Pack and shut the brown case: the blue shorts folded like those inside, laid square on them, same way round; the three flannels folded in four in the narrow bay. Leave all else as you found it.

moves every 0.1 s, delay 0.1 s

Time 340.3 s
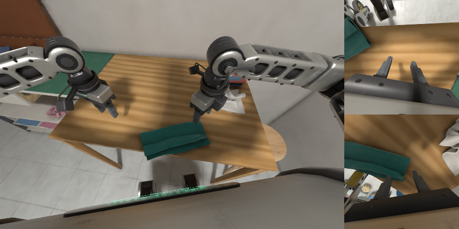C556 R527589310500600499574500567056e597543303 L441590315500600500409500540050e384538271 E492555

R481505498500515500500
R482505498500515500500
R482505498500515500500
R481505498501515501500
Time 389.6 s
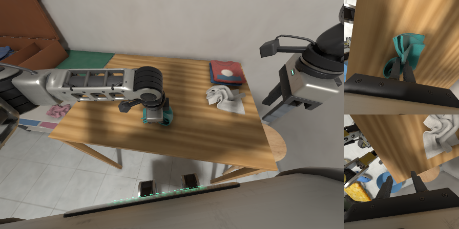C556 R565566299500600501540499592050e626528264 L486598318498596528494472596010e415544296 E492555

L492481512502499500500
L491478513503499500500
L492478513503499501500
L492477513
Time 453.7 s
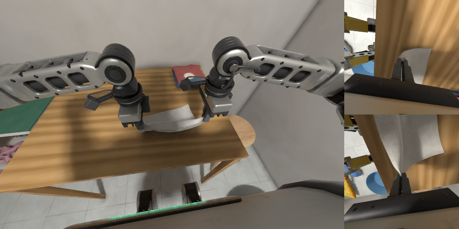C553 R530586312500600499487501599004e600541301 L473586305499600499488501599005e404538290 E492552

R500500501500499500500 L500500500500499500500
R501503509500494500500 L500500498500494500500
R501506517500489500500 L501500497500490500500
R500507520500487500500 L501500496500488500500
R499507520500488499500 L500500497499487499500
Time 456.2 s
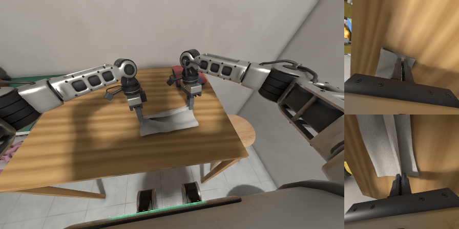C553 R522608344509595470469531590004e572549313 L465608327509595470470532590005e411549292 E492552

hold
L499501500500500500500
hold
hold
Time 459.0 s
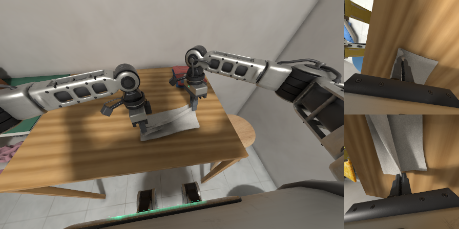C553 R524601337507597478469523592004e580547311 L472602310505598483468518593004e405548288 E492552

R496513513498499499500 L495513513495500498500
R496512512498500499500 L496512512495500498500
R498507508 L498508507
R500502503
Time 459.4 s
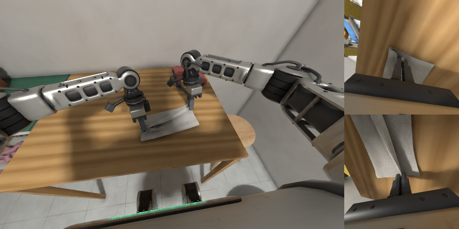C553 R522608343509596474469528591004e573549313 L470608316508596474469528591004e407550289 E492552

R500500500500500500500
L499501500499500500500
hold
hold
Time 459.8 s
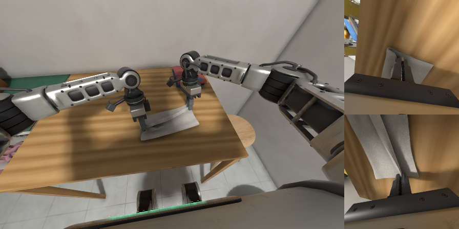C553 R522609344509596474469528591004e573549313 L470609317508596473469528591004e407551289 E492552

L499499501502500501514
L498499503505500502532
L497499507508500503500
L497499511510500503506
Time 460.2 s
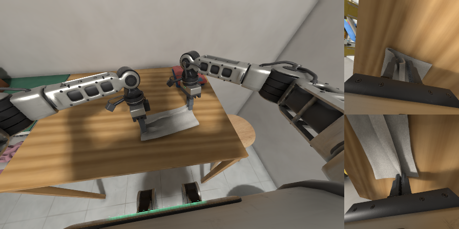C553 R522609344509596474469528591004e573549313 L469609317508596475469526591031e407550289 E492552

L497501513511501503500
L496502513509500503500
L497501509505500502500
hold
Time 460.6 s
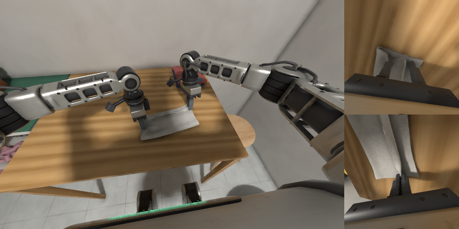C553 R522609344509596474469528591004e573549313 L468609323502600491468510594042e406549289 E492552

hold
hold
L501502503502500501491
L501505506503500501490
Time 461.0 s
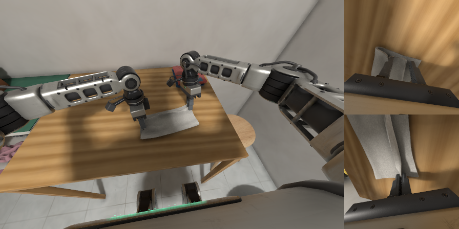C553 R522609344509596474469528591004e573549313 L467609324502600492468508595042e406549289 E492552

L501506504502500501500
L500505501501500500497
L500503500
R500500500
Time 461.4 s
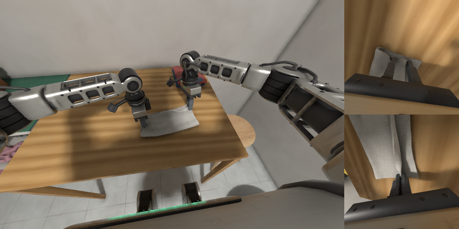C553 R522609344509596474469528591004e573549313 L468611325501600495468505595030e407549289 E492552

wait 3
L500502500500500501503
hold
L500501500500500500497
hold
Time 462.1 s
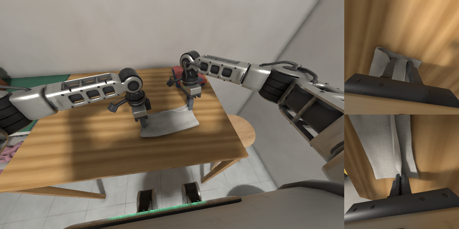C553 R522609344509596474469528591004e573549313 L468611325500600495468505595032e407549289 E492552

hold
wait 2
L499501499500500500494
L500501498
L500502497499499500492
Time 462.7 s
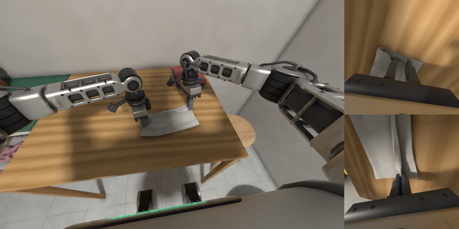C553 R522609344509596474469528591004e573549313 L468611325501600495469505595024e407549289 E492552

L501502496
L501501496499500500493
L501501496
L500502497499500500495
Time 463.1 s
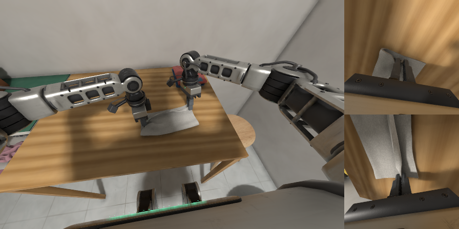C553 R522609344509596474469528591004e573549313 L468611324501600494468506595009e407550289 E492552

L500502498498500499500
L499502499
hold
hold
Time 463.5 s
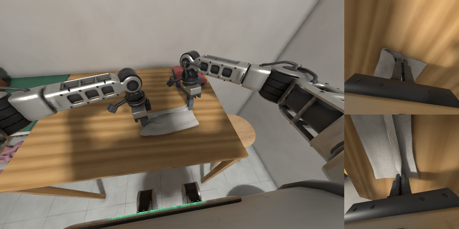C553 R522609344509596474469528591004e573549313 L469610323502600492468508594005e407550289 E492552

hold
L499498499498500500500
L498495500496500499500
L498493501496500499500
L498492501497500499500
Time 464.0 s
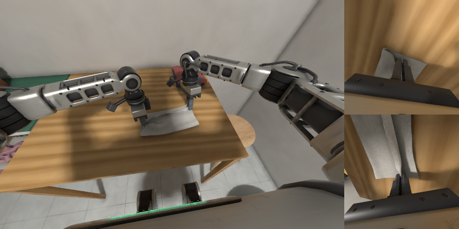C553 R522609344509596474469528591004e573549313 L468609323503599490468511594004e407549289 E492552

L499495501
L499499501499500500500
L500500500
hold
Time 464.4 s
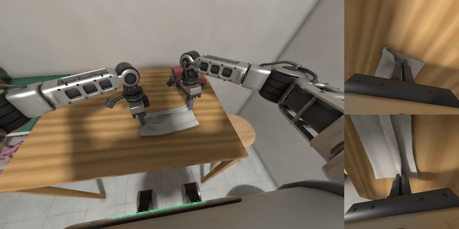C553 R522609344509596474469528591004e573549313 L468607324504599487468514594004e407549289 E492552

R500500501
R499500505
R499501509500500500514
R499500508502500500500
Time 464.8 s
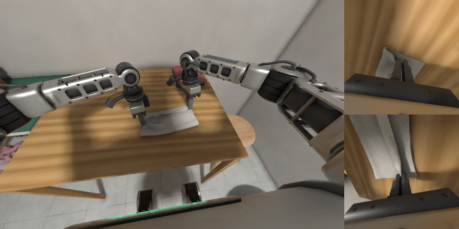C553 R522609345509596474469528591004e572549313 L468607324504599486468514594004e407549290 E492552

R499499505504500501524
R497499507508500503500
R496500512511500504500
R495501514509500503500
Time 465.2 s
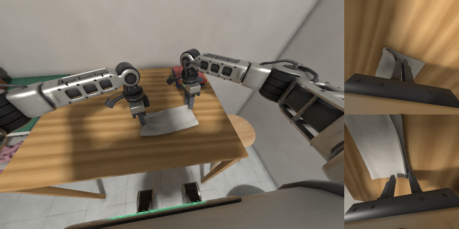C553 R521609349506598482468518593034e572548313 L468607324504599486468514594004e407549290 E492552

R495501515507500502500
R495501515506500502500
R495501514506500502500
R495500515506500502500
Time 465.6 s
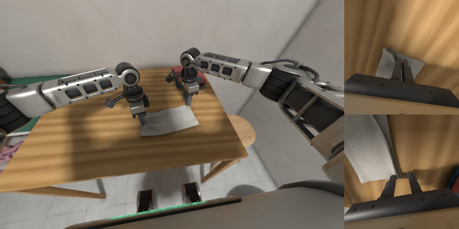C553 R519609356503600493468507594034e573548313 L468607324504599486468514594004e407549290 E492552

R495500514505500502500
R497500508503500502500
R499500503
hold
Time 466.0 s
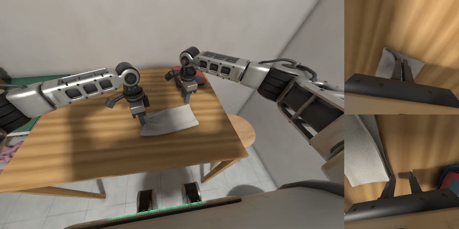C553 R517609360500600499468501595034e571548313 L468607324504599486468514594004e407549290 E492552

hold
R500490500
R500480500500500500496
R500476501
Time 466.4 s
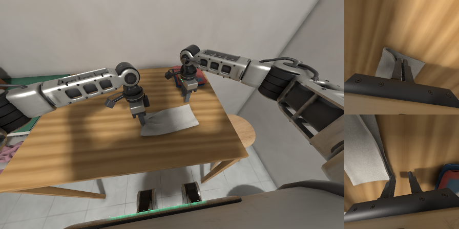C553 R517607360500600499468501595034e571547313 L468607324504599486468514594004e407549289 E492552

R500478499500501500491
R498484489502506502500
R497490479504511505495
R498493475504513506500
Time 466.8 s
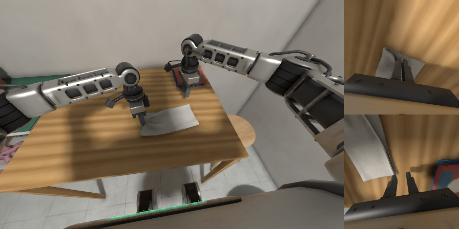C553 R517598357497600502474497596020e574544313 L468607324504599486468514594004e407549289 E492552

R498493474503514507495
R498493474504514507500
R498493474504513506495
R498493474504513506500
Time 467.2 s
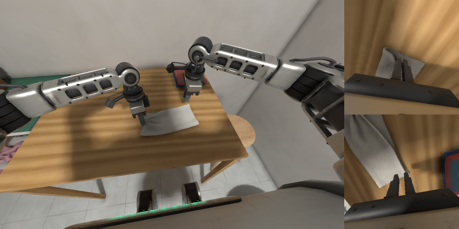C553 R516595347490599509493490599015e585545309 L468607324504599486468514594004e407549289 E492552

R498493475504514506500
R498493475503514507500
R498493475503513507491
R498493474504513506500
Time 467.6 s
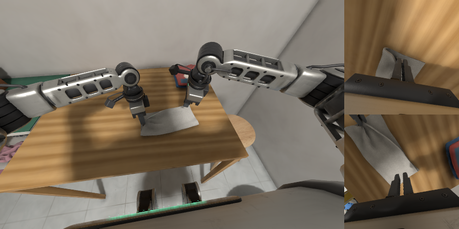C553 R515591336483597518515484598009e593546305 L468607324504599486468514594004e407549289 E492552

R498493476504513506500
R499496486502508504500
R500499496
hold
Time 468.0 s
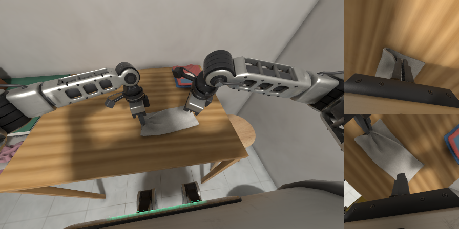C553 R514589326479594527533481593000e597548302 L468607324504599486468514594004e407549290 E492552

hold
R489502495501504504500 L500500500496500498500
R477504489503509508500e488509505 L500500500492500497500
R473505487503510509500e484509507 L500500500490500497500
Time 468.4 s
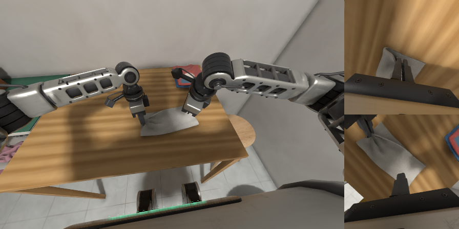C553 R512589326477593528535481592000e596548302 L468607324505599484468517593004e407549290 E492552

R474505487503510509500e484513506 L499500499490500497500
R475505488503510509500 L500500500491500497500
R475504488503510509500 L500500500491500497500
R475504487503509509500 L500500500491500497500
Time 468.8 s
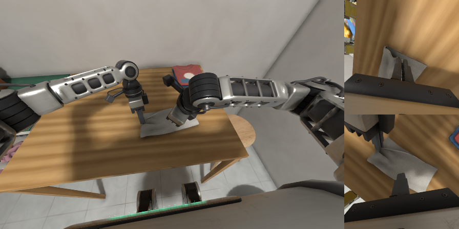C553 R499591319469587538554483583000e588554305 L468607324510594468469533589004e410550291 E492552

R474504488503509509500 L500500500490501496500
R474504488503510510500 L500500500490500496500
R475506489503510510500 L500500500491500497500
R477509493502508508500
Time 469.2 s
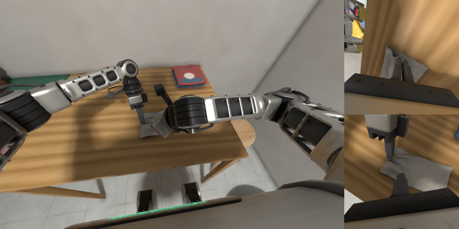C553 R489593314464581546566488574000e578562306 L468607324514589456472546584004e414551292 E492552

R478513498501506507500
R478515501501505507500
R477515501502505507500e484510497
R477514500502506508500e481489510 L500500500499500500500
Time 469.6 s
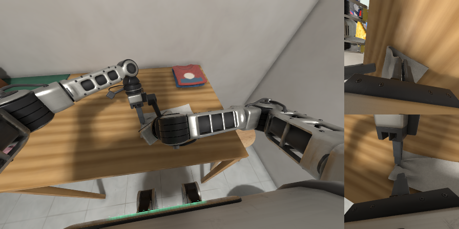C553 R478599313459575552575495565000e569570304 L468607324515587453472550582004e415552293 E492552

R479514500501505507500e478468522
R488513501500503504500e483468519
R497512501e491479511
R500511501e495485507
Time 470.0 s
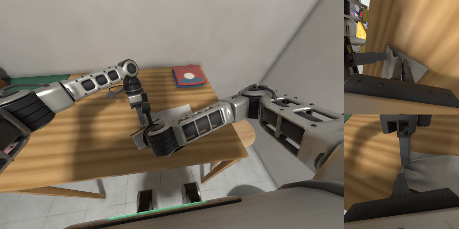C553 R470605313457570556580500560000e561562310 L468607324515586452472550582004e416552293 E492552

R500510501e494486506
R500506500e496491504
hold
hold
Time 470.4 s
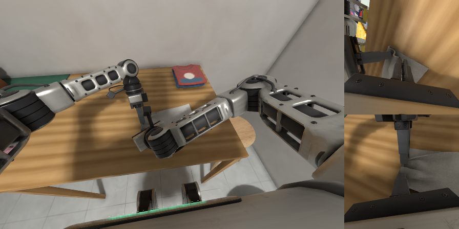C553 R470608314457571556580501561000e558556313 L468607324515586452472550582004e416552293 E492552

R500500500
hold
R500501500
R500502500
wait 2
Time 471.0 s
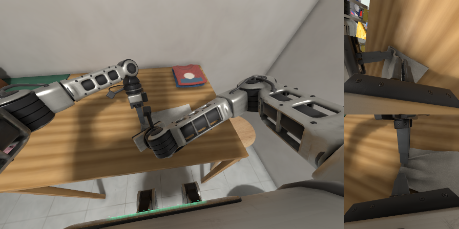C553 R470609314457571556580501561000e558556313 L468607324515587452472550582004e416552293 E492552

R500501500
R500502500
hold
hold
R500501500
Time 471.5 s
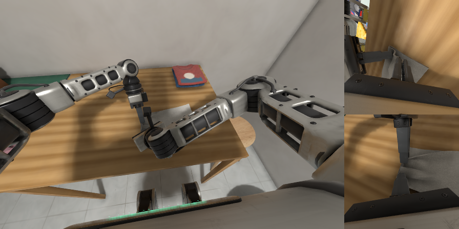C553 R470609314457571556580501561000e558556313 L468607324515587452472550582004e416552293 E492552

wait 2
Re497492503
R500501500 L499500502501500500500
R500502500 L498501505502500500500
L498501506502500501500
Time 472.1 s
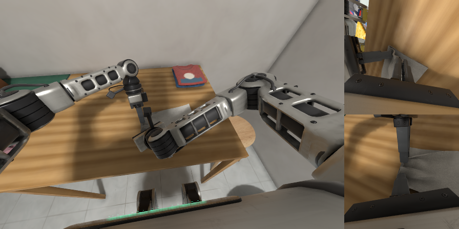C553 R470610314457570556580500561000e557555313 L467607324515587453472549583004e416552293 E492552

R500502500e498497501 L499500506502500501500
Re498497501 L499500506502500501500
R500503500 L498501506502500501500
L498501506
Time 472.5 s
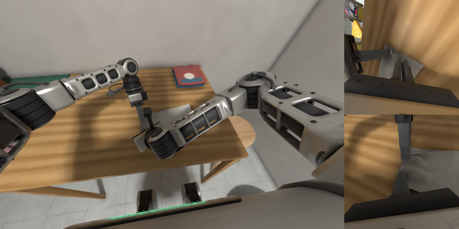C553 R470610314457570556580501561000e557554314 L467607327514589456472546584004e416551294 E492552

L499501506502500500500
L499501506503500501500
L498500506
L498500507502500501500
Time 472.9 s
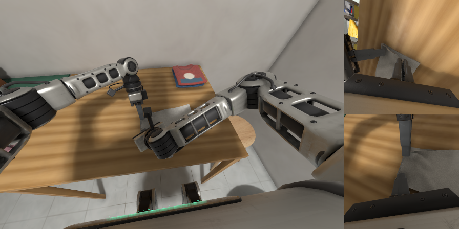C553 R470610314457570556580500561000e557554314 L466608329513590459471543586005e417551294 E492552

L498501508503500501500
L499500508503499500500
L498500508503499500500
L497500509503500501500
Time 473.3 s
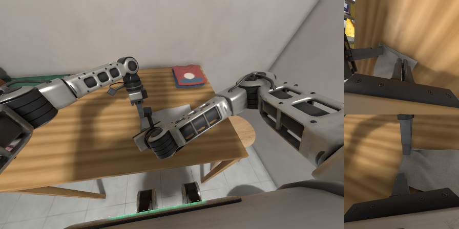C553 R470610314457570557580500560000e557554314 L466608332512591461471541586005e418550294 E492552

L498500509503500501500
L499499506
R500503498e498497501 L499499503
hold
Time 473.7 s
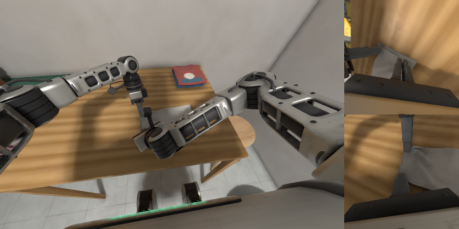C553 R470610314457570557580500560000e557554314 L465608334512592463471539587005e418550295 E492552

hold
R502498496499500499500 L500500499503499501500
R505493495499500498510 L501500495505499502500
R508487496497500498508 L500500495
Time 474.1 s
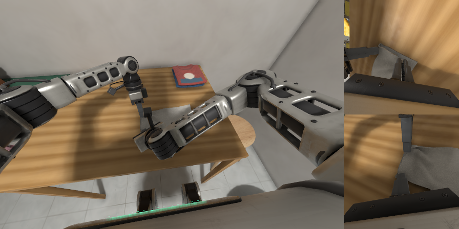C553 R471610314457570557580500560000e557553314 L465608333511593464470537588004e417550294 E492552

R512483498496500497511
R514483497495500496500
R514482497494500496506
R514483497494500495500
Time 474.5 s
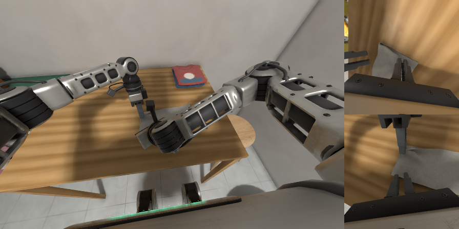C553 R476602312461576552580500560020e561548315 L465608332510594467470535589004e416550294 E492552

R515484498495500495505e511480503
R520488503493501496500
R526492509491502496505
R529494512491503496500
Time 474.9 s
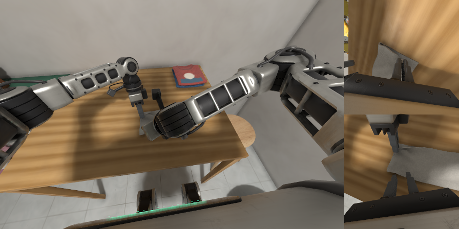C553 R485596312467584544580501560030e567540316 L466608332510594467470535589004e416550294 E492552

R529494511491503496504
R529494511491503496500
R529494511491503496505e529488490
R529494511491502496500e528488489
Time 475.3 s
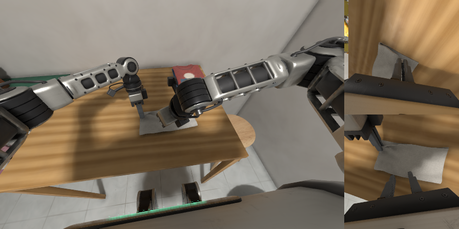C553 R498593317473591533583504556039e581535312 L465609332510594467470535589004e416550294 E492552

R530494511491502496505e525488489
R529494512491503496500 Le498500500
R529493511492503496505
R529493511492503496500
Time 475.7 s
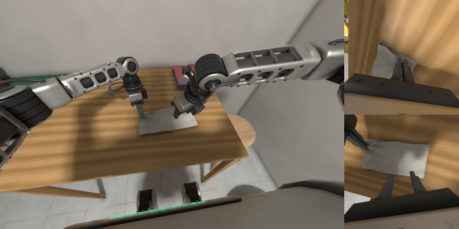C553 R509590321479595522585507552044e592529307 L466608332510594467470535589004e415549294 E492552

R529494511491503496505
R529494511491503496500
R527494510492502496500
R517496506495501498500
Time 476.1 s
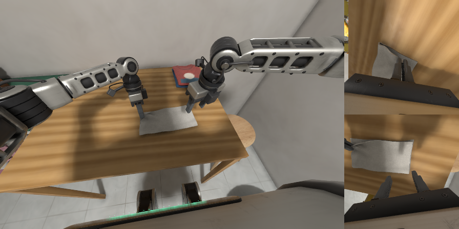C553 R522588326485598510588508547054e600528302 L465608332510594467470535589004e415549294 E492552

hold
hold
R500501500500500499500
hold
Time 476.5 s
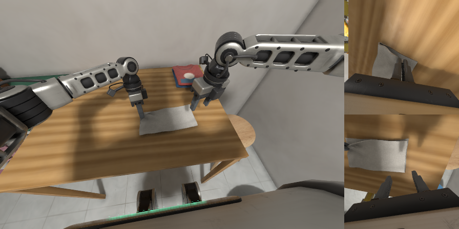C553 R527587328487599506588509546054e602527301 L466608332510594467470535589004e415549294 E492552

L500500501501500500500
L497501506503500501500
L495501510504500501514
L496499508504500501500
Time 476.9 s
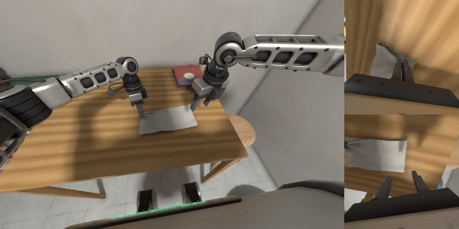C553 R527587328487599506588509546054e602527301 L465609333510594469470533589004e415549294 E492552

L499498505504500502512
L499499504506500502500
L498501505508500503507
L497501506509500503500
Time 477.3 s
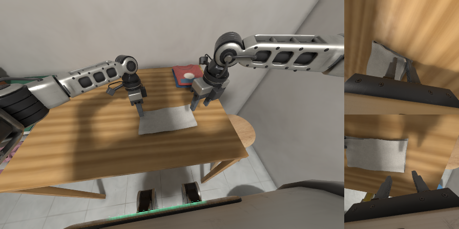C553 R527587328487599506588509546054e601527301 L464608336507597477469524592032e414548294 E492552

L498500507509500503500
L496500511508500503500
L495501515508500503500
L495501517509500503500
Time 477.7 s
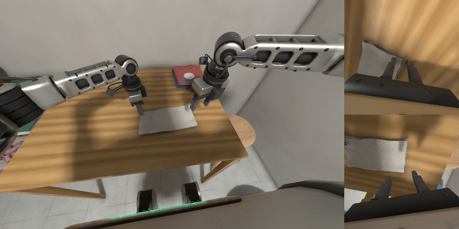C553 R527587328487599506588509546054e601527301 L462608341502599490468510594032e412547293 E492552

L495501516508500502500
L496500510505500501500
hold
hold
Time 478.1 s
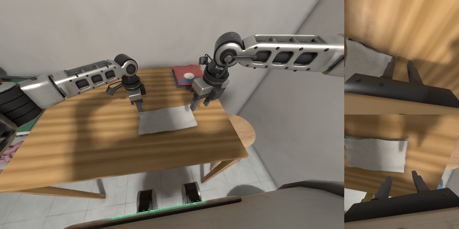C553 R527587328487599506588509546054e602527301 L460609346500600500468500595032e412547293 E492552

hold
L500491500500500500504
L500481500500500500508
L500476501e499486503
L498477500500500501503e498486502
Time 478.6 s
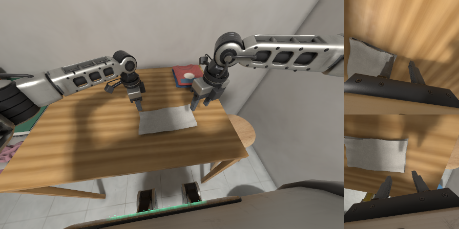C553 R527587328487599506588509546054e602527301 L460606346500600500468500595040e412545293 E492552

L491482489499498500500e487490495
L483487478499495500503
R499499500 L479488474500494500500
L480489474500494500503
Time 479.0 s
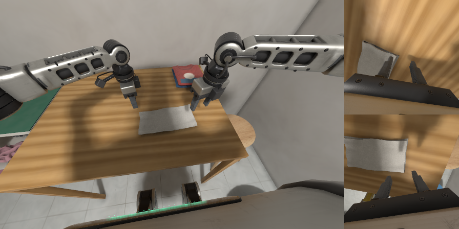C553 R527587328487599506588509546054e601527301 L456596341499600499464500593046e406540291 E492552

L480489474500494500500
L480489474500494500500
L479489474499494500500
L479489473499494500505
